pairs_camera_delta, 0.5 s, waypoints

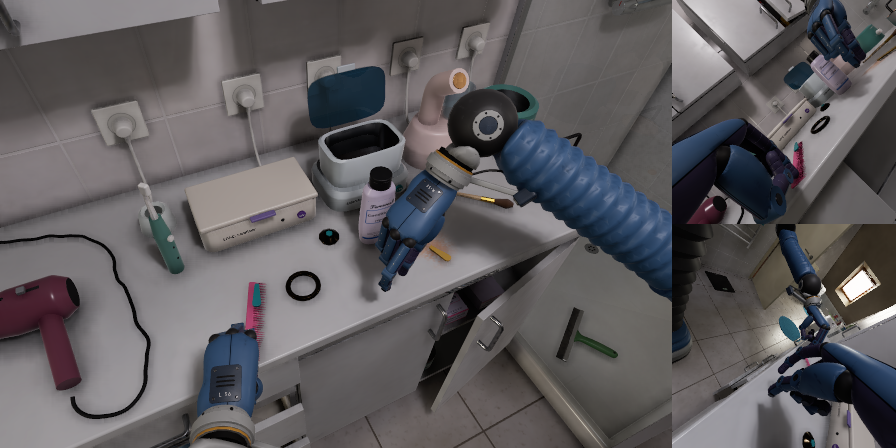R 105 61 671, -11 64 76, -72 48 -50, 0, tips 21 50 143, 23 91 142, 7 34 81, -9 31 71. L -120 182 617, -8 11 99, 8 99 -11, 0, tips 22 -47 90, 15 -42 142, 7 -35 80, -9 -31 70. Camera 599, 1 -67 -74

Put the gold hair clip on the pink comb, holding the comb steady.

R: position x=+86 y=-71 z=+57 rotation rx=-0.1 ry=+0.1 rz=+0.0 thumb thumb_x=+0 thumb_y=+0 thumb_z=+0 index index_x=+0 index_y=+0 index_z=+0 middle middle_x=+0 middle_y=+0 middle_z=+0 ring ring_x=+0 ring_y=+0 ring_z=+0 | L: position x=+0 y=+2 z=+2 rotation rx=-0.3 ry=+0.0 rz=-0.1 thumb thumb_x=+0 thumb_y=+0 thumb_z=+0 index index_x=+0 index_y=+4 index_z=-1 middle middle_x=+0 middle_y=+0 middle_z=+0 ring ring_x=+0 ring_y=+0 ring_z=+1
